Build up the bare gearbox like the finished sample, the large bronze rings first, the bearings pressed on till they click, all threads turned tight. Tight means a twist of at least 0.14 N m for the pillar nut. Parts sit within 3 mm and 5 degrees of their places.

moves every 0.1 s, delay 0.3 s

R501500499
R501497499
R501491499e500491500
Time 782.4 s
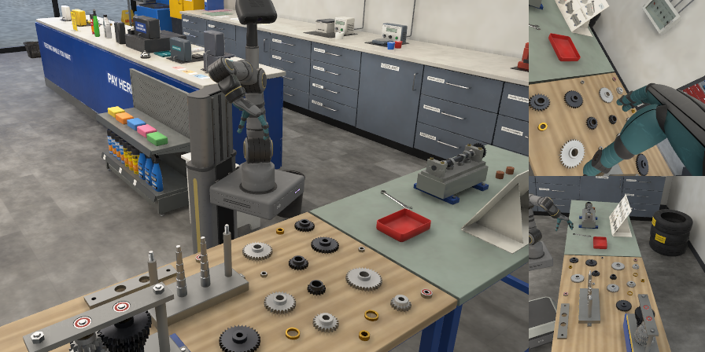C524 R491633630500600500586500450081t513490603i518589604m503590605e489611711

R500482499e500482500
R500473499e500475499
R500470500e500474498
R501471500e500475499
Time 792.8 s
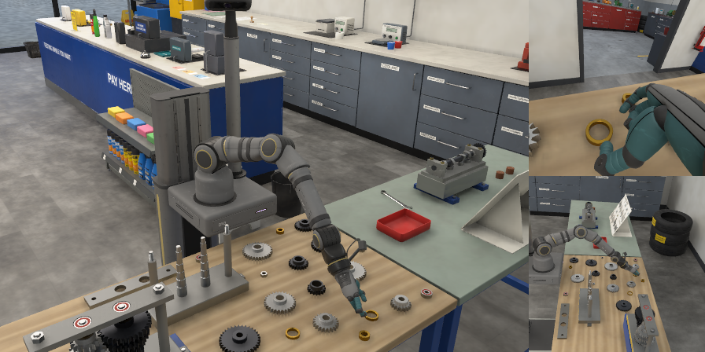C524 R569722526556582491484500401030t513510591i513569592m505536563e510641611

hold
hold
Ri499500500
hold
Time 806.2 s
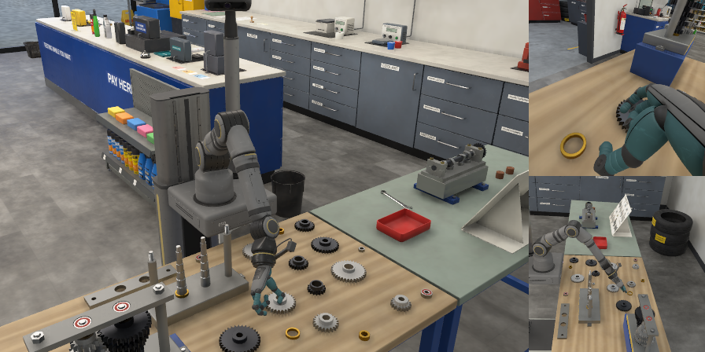C524 R507712512544582463436500423031t513509591i513569591m505536562e477618598

hold
hold
R501503499
R504507497
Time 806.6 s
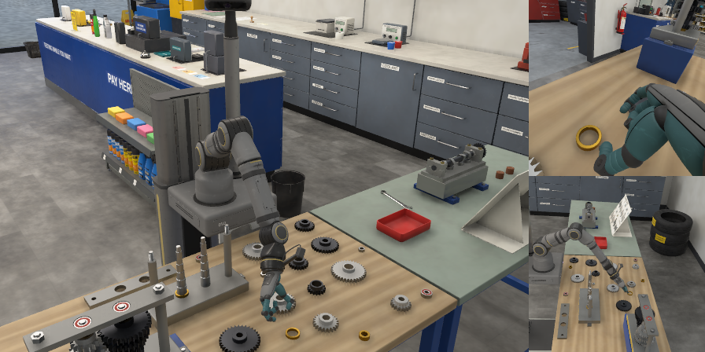C524 R512715512544582463435500424031t513509591i513569591m505536562e479621596

R507513496
R510517494
R511520493499501500500
R511520492
R509517493
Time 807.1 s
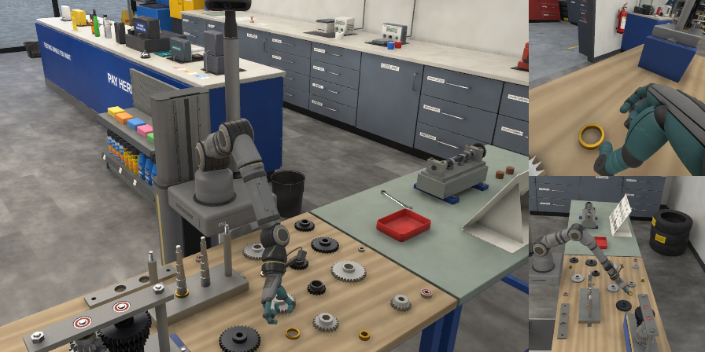C524 R513718511544582463435500424031t513509591i513569591m505536562e480624595

R507513494500500500500
R505509496
R503506497
hold
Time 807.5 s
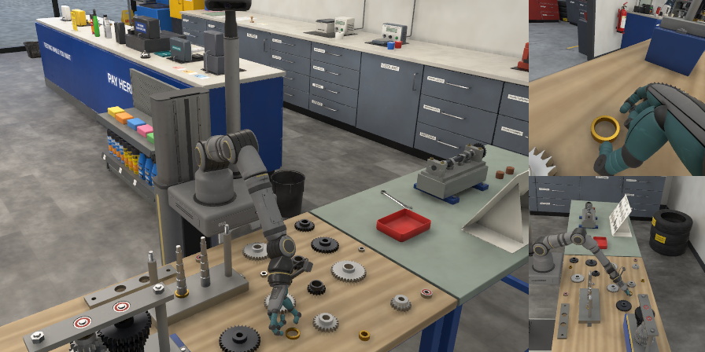C524 R517725508543582462435500424031t513509591i513569591m505536562e483631592

hold
Rt499500500
Rt499504499i500495500
hold
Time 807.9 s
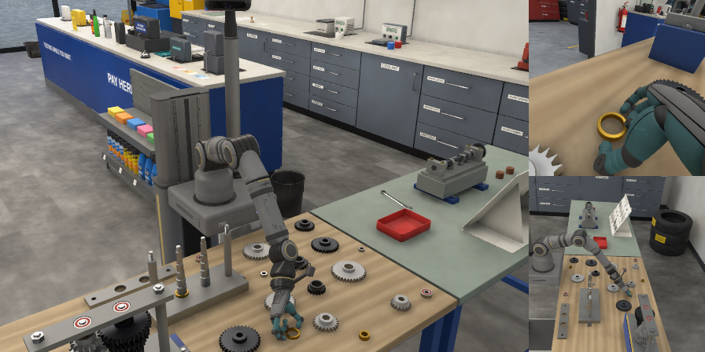C524 R518727507544582462435500424031t514509591i513569591m505536562e484634592

Rt499504500
Rt500505500i501495501
hold
Ri501495500
Rt499500500i499500500
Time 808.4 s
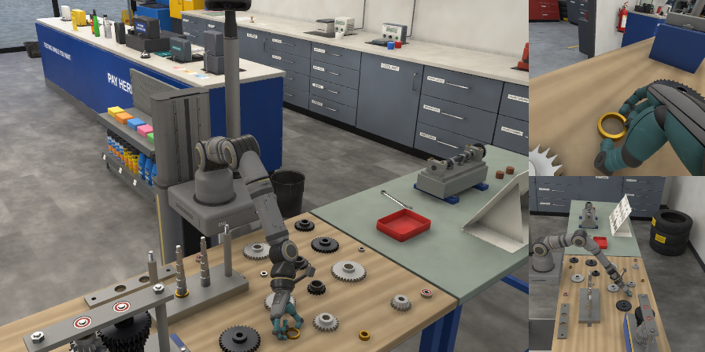C524 R518727507543582462435500424025t514513590i513565591m505536562e484634591

Ri500498500
Rt499502500i500497499m500500497
hold
R500501500t500503499i501495499
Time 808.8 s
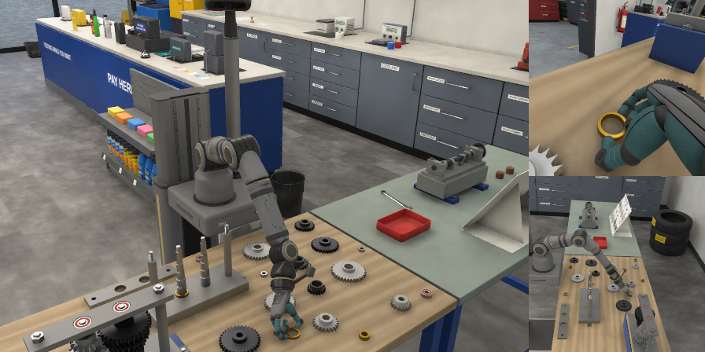C524 R518727507543582462435500424021t514515590i514562591m505536562e484634591

R500499500t500503499m500500497
R499496500
R498491500m500500497
R493484503500499500500t499501500i500497500
R485477507
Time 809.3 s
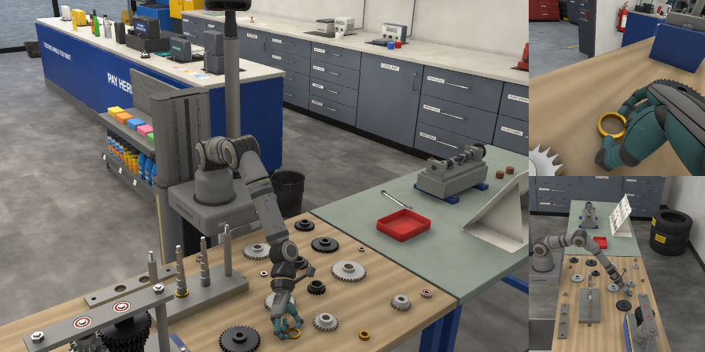C524 R518727507543582462435500424020t514516590i514561591m505536559e484634591

R476468512500498500500
R467461516500497500500i500497499m500500501
R461457519500496500500
R458455521500496500500
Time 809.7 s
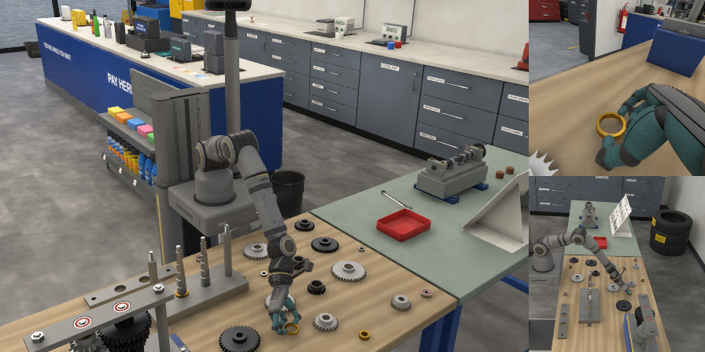C524 R516722508544582463435500424020t514516591i514561592m505536556e482629593

R457454522501496500500t500502500
R456454522501496500500i501496499m500501499
R456454522501496500500t501504499i501495498
R456455522500496500500m500501498
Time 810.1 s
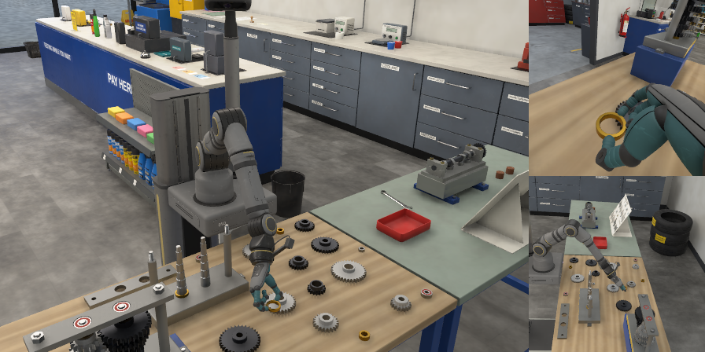C524 R503708514545582464439499421020t513516591i514561592m505536557e473613601

R457455521500496500500
R459457520501496500500
R464463518
R472471514501498500500
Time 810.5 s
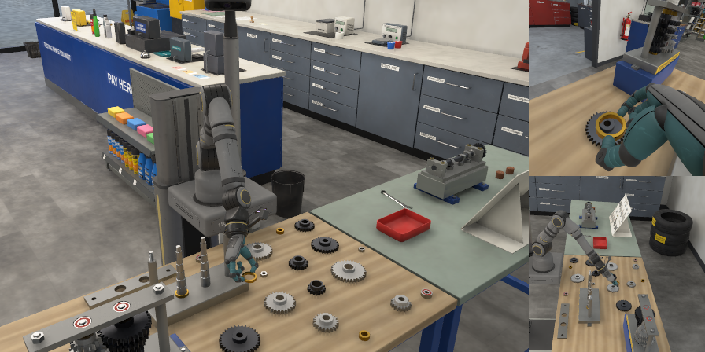C524 R488691522547582466442499418020t514516591i514560592m505537556e463600615

R481481509500498500500
R490490504i501495499
Rt500502499i501496499
Rm500499501
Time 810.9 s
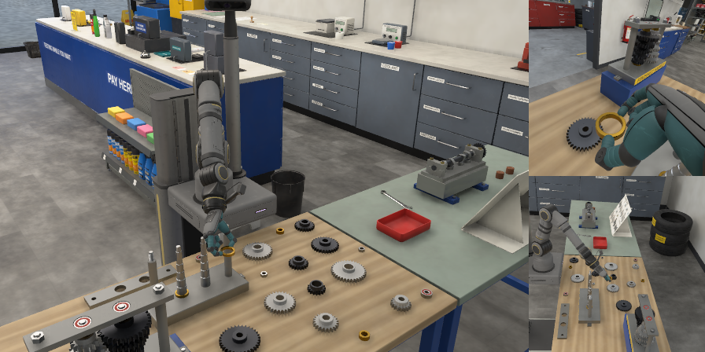C524 R475677529548582468445500416020t514516591i514560591m505538555e457594630

Ri500496499m500499502
hold
R500500499500500500500
hold
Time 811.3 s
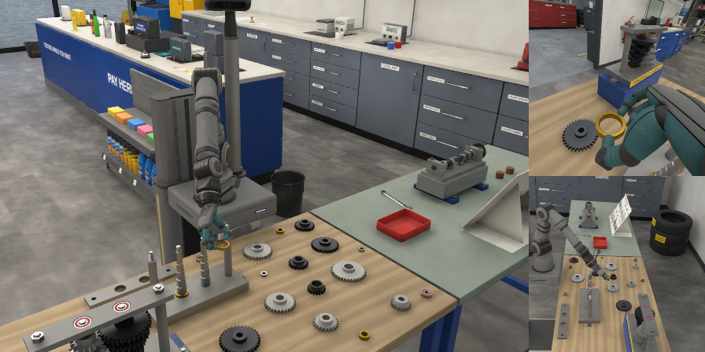C524 R472675530548582469446500416020t514517591i514561592m505537555e456594632

hold
R501500500
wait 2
R500500499
hold
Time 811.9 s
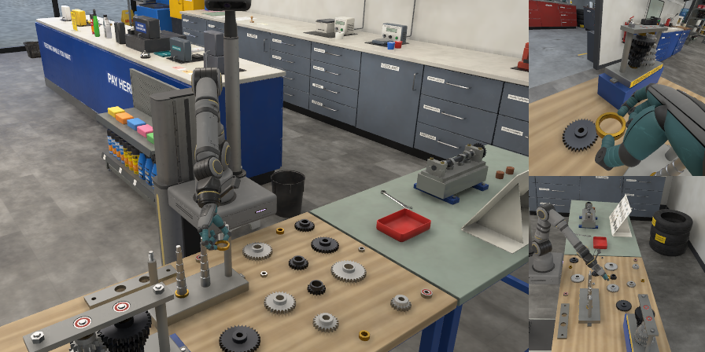C524 R472675530548582469446500416019t514517591i514561592m505537557e456594632

B499500500
B491500500
B476500500
B461500500
B452500501
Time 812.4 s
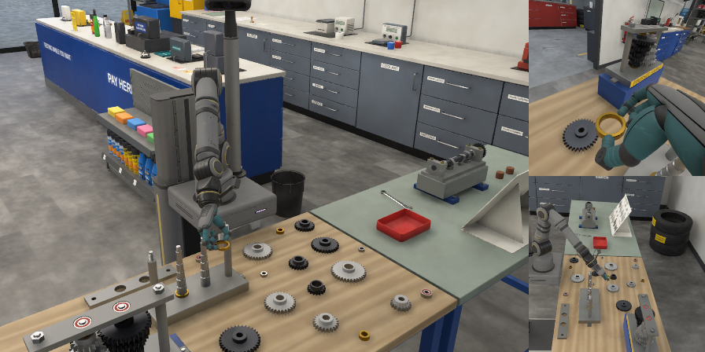C524 R472675530548582469446500416019t514517591i514561592m505537557e456594632

B453500501
B462500501
R501501498 B478500500
hold
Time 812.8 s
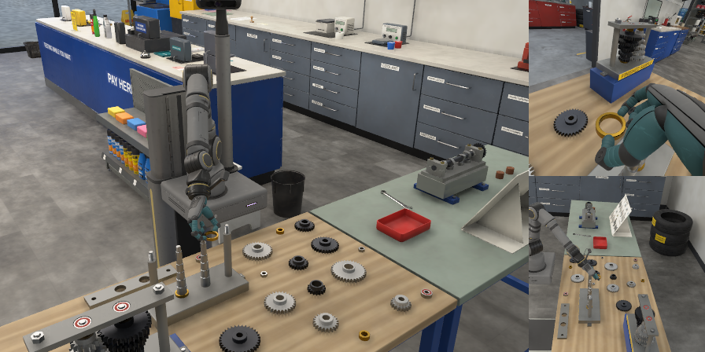C524 R463675544548582469446500416019t514517591i514561592m505537557e448594644

hold
hold
hold
hold
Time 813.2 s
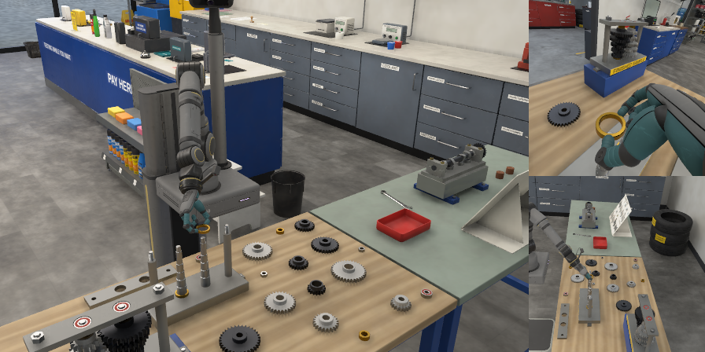C524 R458675551548582469446500416019t514517591i514561592m505537557e442594652

hold
hold
R500502500
R499505500
R498511499
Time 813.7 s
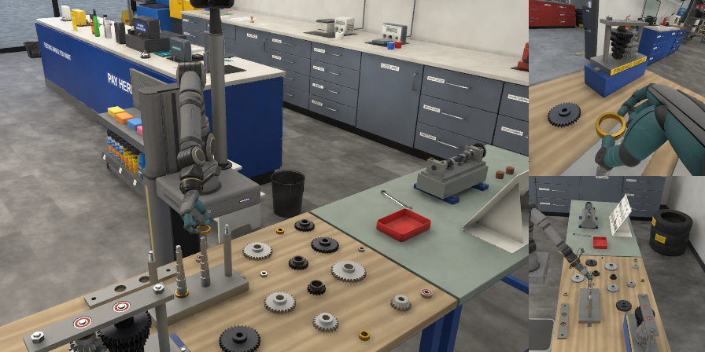C524 R458675550548582469446500416019t514517591i514561592m505537557e442594652

R498515499
R498521499
R499526499
R500531500
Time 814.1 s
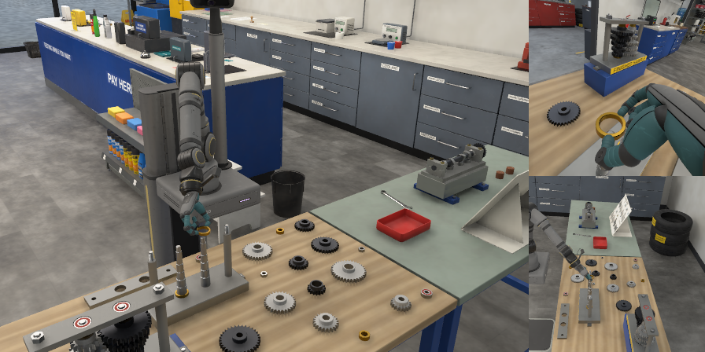C524 R458677551548582469446500416019t514517591i514561592m505537557e441594651

R500535500
R500538500
R500541500e479519468
R500541500
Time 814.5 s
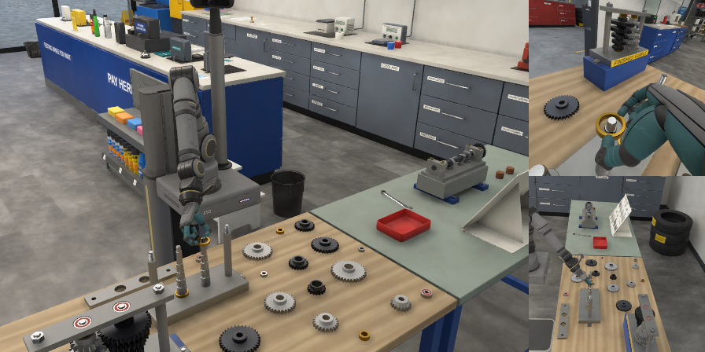C524 R457686550548582469446500416019t514517591i514561592m505537557e436596645

R500540500
R500536500
R500531500
R500525500
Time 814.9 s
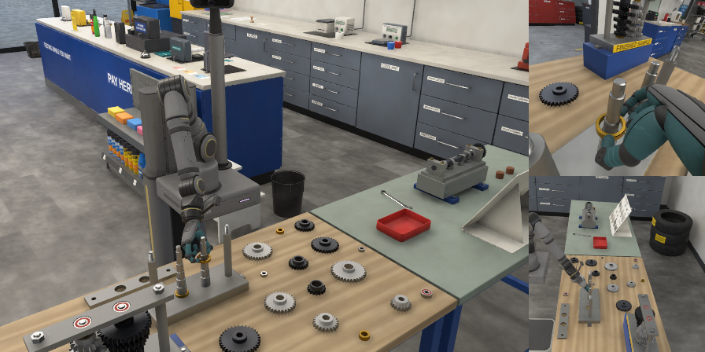C524 R457700551549582469446500416019t514517591i514561592m505537557e429602634

R500519500
R501516500
R501514500
R500513499t499502499
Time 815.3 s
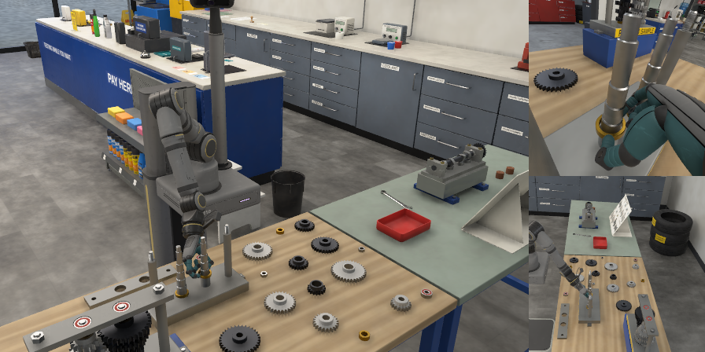C524 R457712550549582469446500416019t514517591i514561592m505537557e425610625

R500512499
R500509499
R500507499
hold
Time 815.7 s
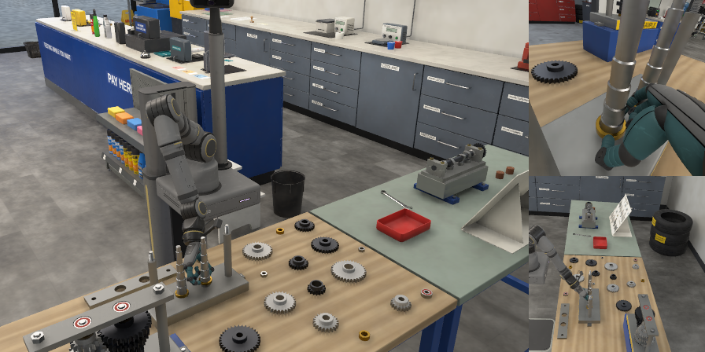C524 R457717551549582469446500416019t514517591i514561592m505537557e423614621

hold
hold
Rt499501500i500498500
Rt499500500i500500501
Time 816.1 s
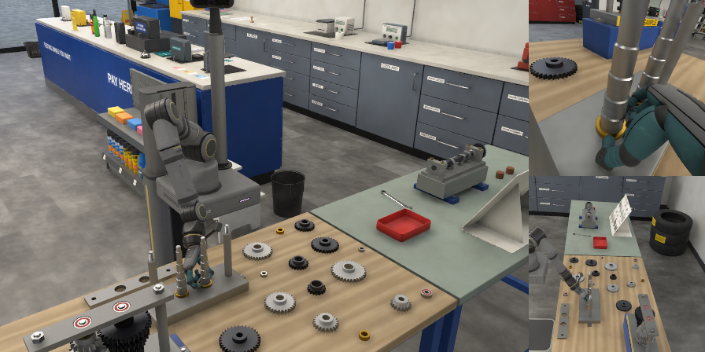C524 R457720550549582469447499415019t514516591i514561592m505537557e423616620

Rt500499500i500501500
Rt500498500i500502500
Rt499497500i499503500
R501502500t498496500i499504500
Rt497493501i498510500m500500502
Rt497492501i499511500m500500504
Rt498492501i499510500m500500504
Rt497493500m500500504
R499501500
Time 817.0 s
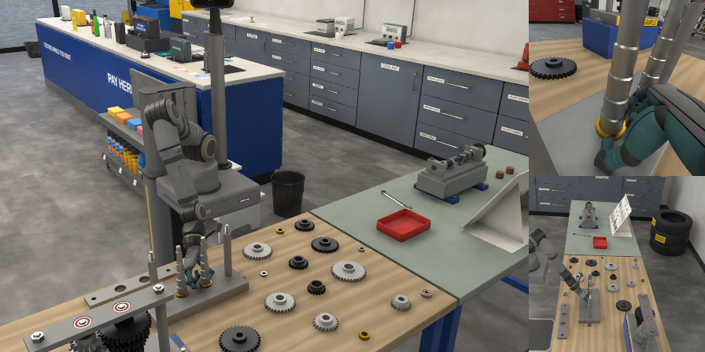C524 R457720550548582469446499416024t514513590i513564591m505537557e423616620

R497498502
R492490504t496496499i499503500
R486479508i499501500
R482466511t500505499i500497500
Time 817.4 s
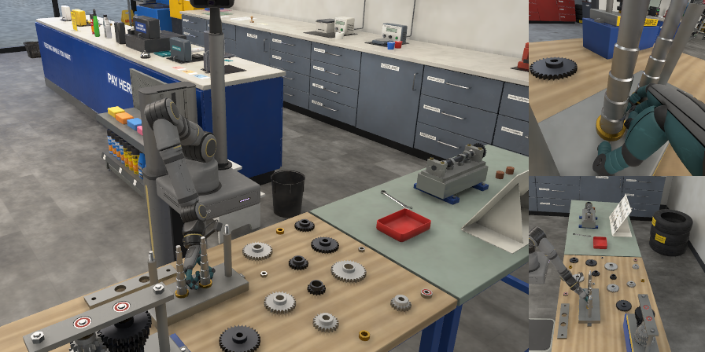C524 R457719550549582469446500416033t514508592i513571591m505536562e423616620

R480454513t502507500i501494500m500500499
R482446511t502508499i501492499m500500497
R487441508t501503499i500497500m500500501
R493443505t501502499i500498500m500500501
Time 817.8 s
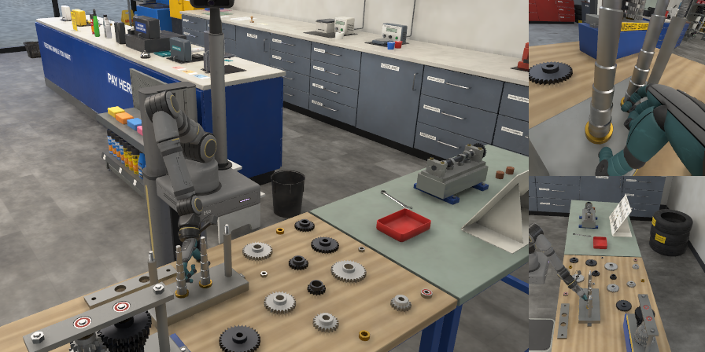C524 R453713553548582469446500416036t511505591i512573591m505536562e422610626

R498449502t501500500
R500456500
R504460497
R511462494500499500500
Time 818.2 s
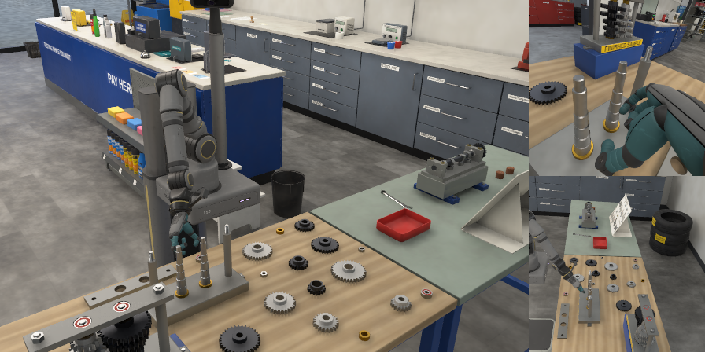C524 R448693556548582469446499416027t513512590i513567591m505536562e428597645

R518467492
R520479491500499500500
R520490492
R519496493500498500500
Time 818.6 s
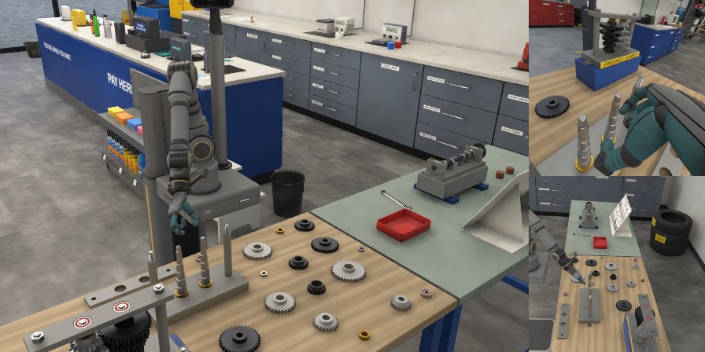C524 R449677556548582469446500416026t513512591i513566591m505536562e435593656

R517497493
R516498493
R516498492500499500500e505501493
R522498490
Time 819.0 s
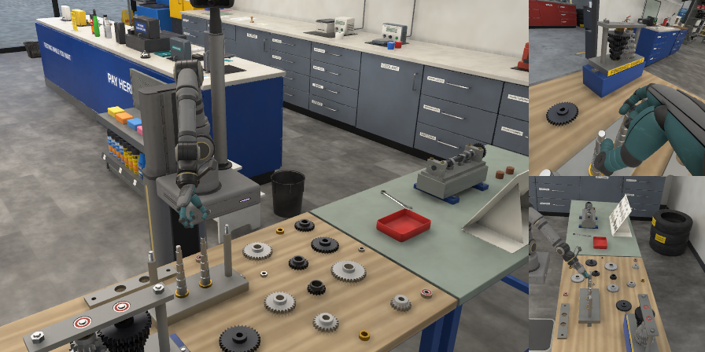C524 R456672553549582470448500415026t513512591i513566591m505536562e439593657

R530499488500498500500
R536502486500498501500
R542501483500498501500
R550500479500497501500e507509473
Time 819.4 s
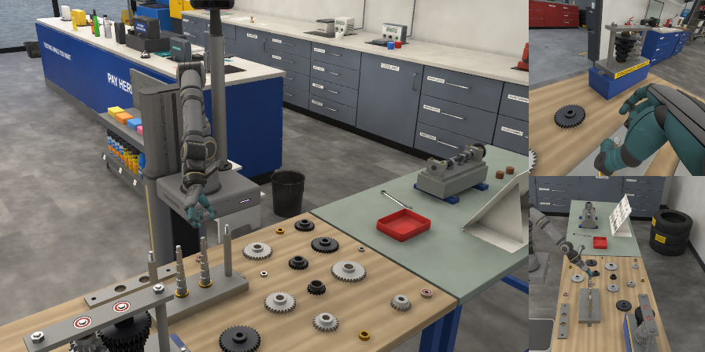C524 R462670551549582470449500414026t513512591i513566591m505536562e441593655

R556499479500497500500
R557499484500496500500
R554499496500496500500
R548499513500496500500
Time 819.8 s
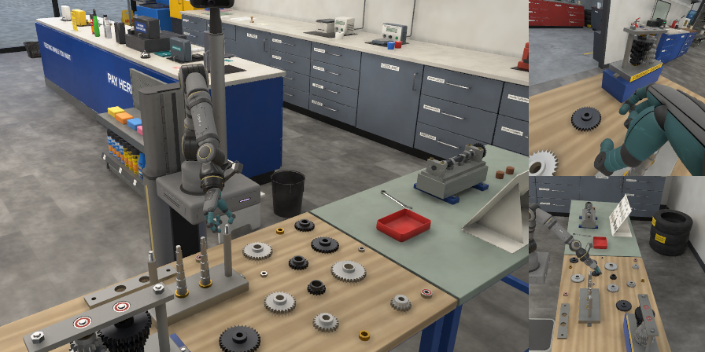C524 R477671545549583473451500413026t513512591i513566591m505536562e444595647

R541499530500495501500
R536499544500495501500
R533501551500495501500
R533504551501495500500
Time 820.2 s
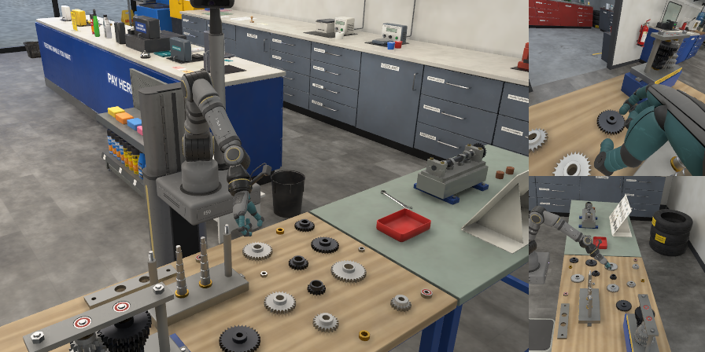C524 R497671543550583475456500410026t513512591i513566591m505536562e448598640

R535511545501495500500
R538520535501495501500
R542530525501495501500
R545537516501495501500e522515469
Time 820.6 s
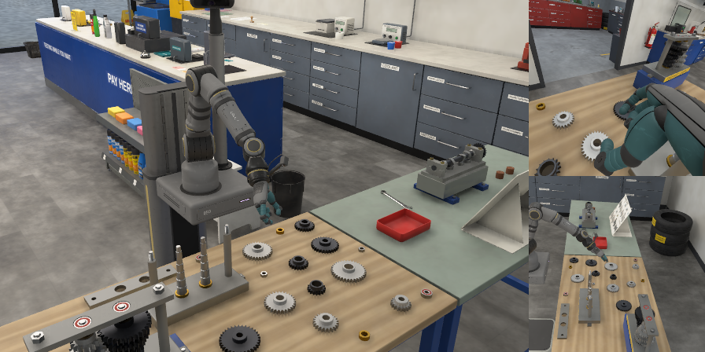C524 R510671560551583478461499408026t513512591i513566591m505536562e451595648

R547541510500496500500e526521463
R547543508500496500500e528527461
R548544508500495500500
R548544508500495500500
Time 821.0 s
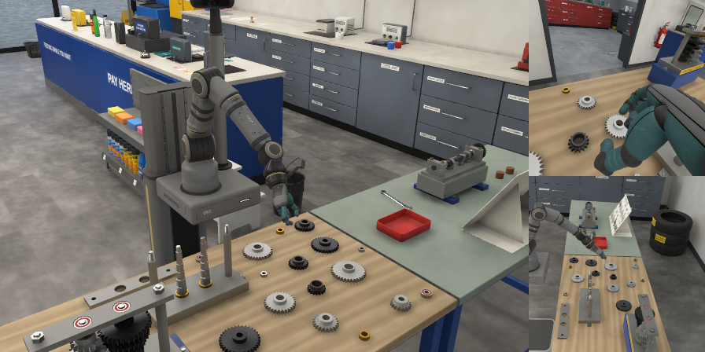C524 R524681571551584482467500406026t513512591i513566591m505536562e456598644

R546542508500496500500
R543539508500496500500
R536533506
R526524504500498500500
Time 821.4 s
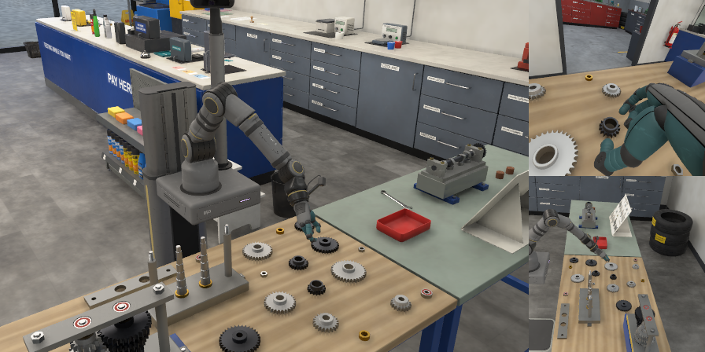C524 R542697574551585485472500404026t513512591i513566591m505536562e467608631

R515514502
R507506501500499500500
R502502500
R500500499
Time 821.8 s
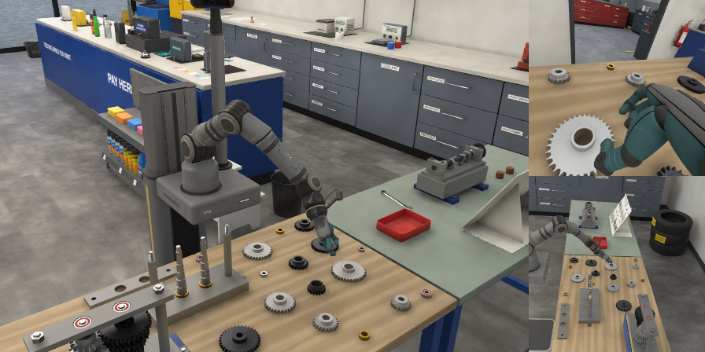C524 R555709577551585487476500403026t513512591i513566591m505536562e478620626

hold
hold
hold
hold
R499498500
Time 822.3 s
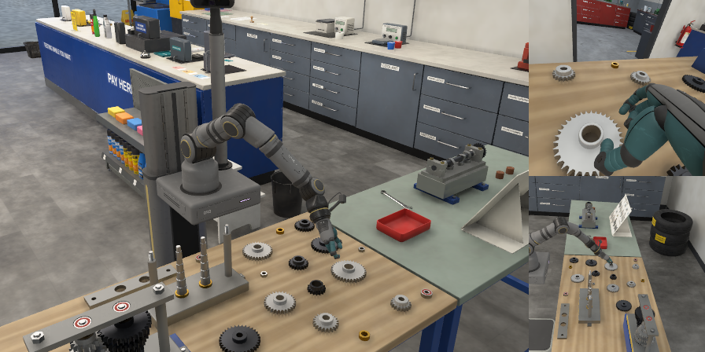C524 R557711577551585488476500403026t513512591i513566591m505536562e480622626

hold
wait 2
R501503499
R503506498
R506512498
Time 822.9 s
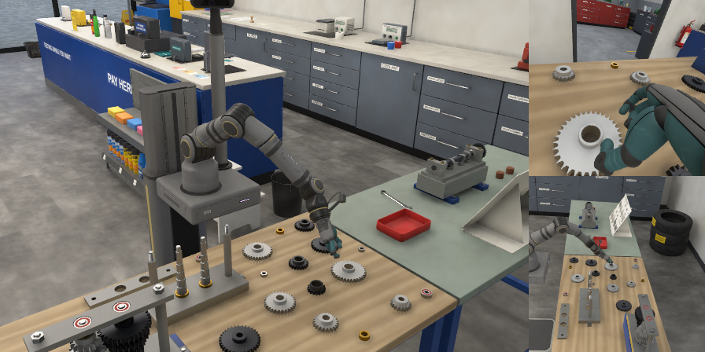C524 R557711577551585488476500403026t513512591i513566591m505536562e479622626

R508516497
R510520497
R511521496
R510519496
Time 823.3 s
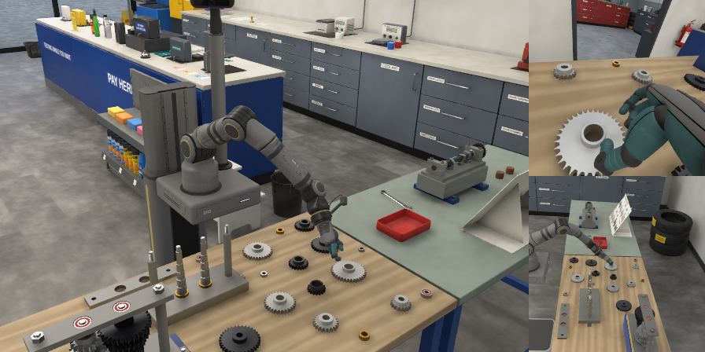C524 R559714577551585488476500403026t513512591i513566591m505536562e481624625

R509517497
R508514498
R506511498
R505507499
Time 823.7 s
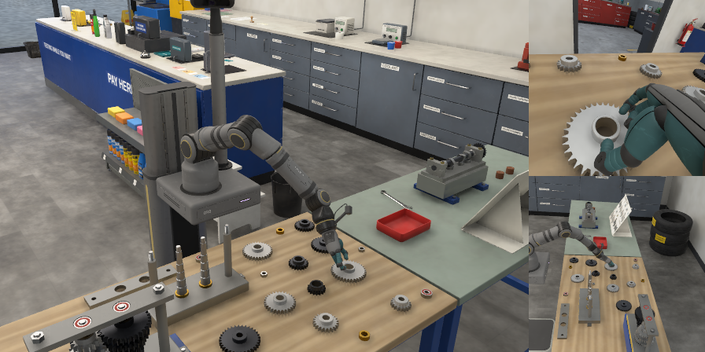C524 R563721576551585488476500403026t513512591i513566591m505536562e485631624

R504506500
Rt500503500i500498500
Rt500505500i500495501
hold
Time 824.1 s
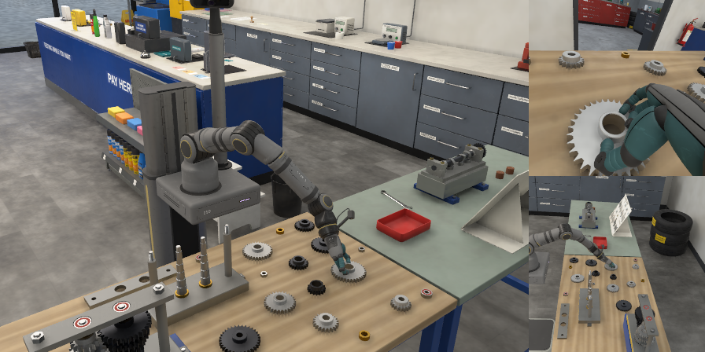C524 R564724575551585487476500403026t513512591i513566591m505536560e487635624

Rt500499500i501495500
Ri501495500
Rt500507498i501492497m500500502
Rt501516496i503484493m500500499
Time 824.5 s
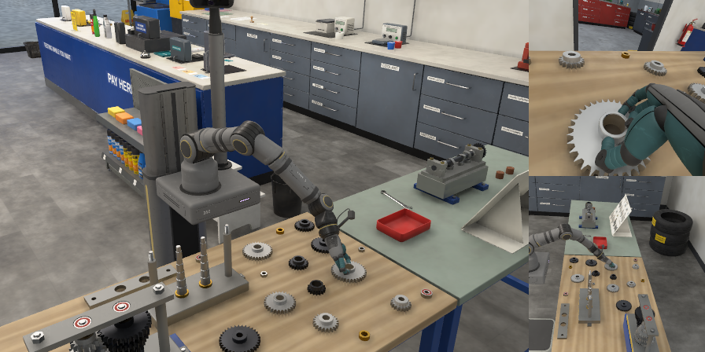C524 R565724575551585487476499403022t513514591i514562592m505537559e487636624

Rt502523492i504479488m500500498
Rm500500498
R502504501t502524491i504478488m500500498
R501502500m500500498
R500500500i502477487m500500498
R499497500
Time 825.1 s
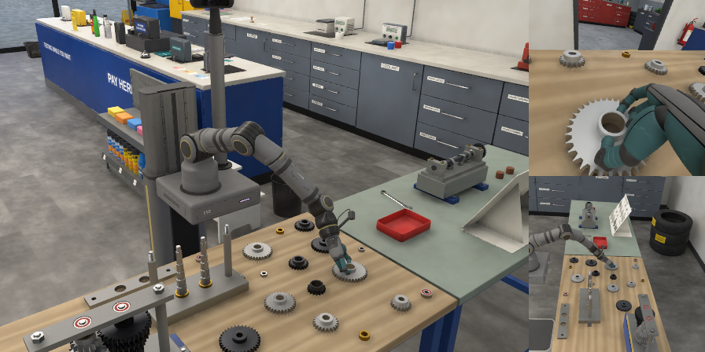C524 R565724575551585487476500403020t515516590i517560592m505537557e487636624

R500493500m500500498
R500489500t502522491i504478488
R500487500t502518493i504481491m500501498
R499487500t503520491i503480489
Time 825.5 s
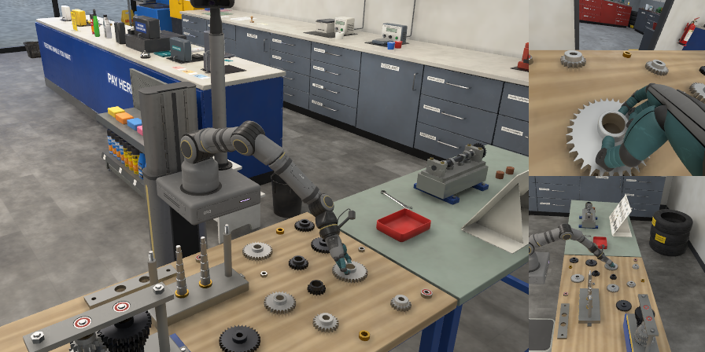C524 R565724575551585488477500403020t513516591i514561592m505537555e487635624

Rt505522490i501478487
Rt505523489i502477486
Ri505477487
hold
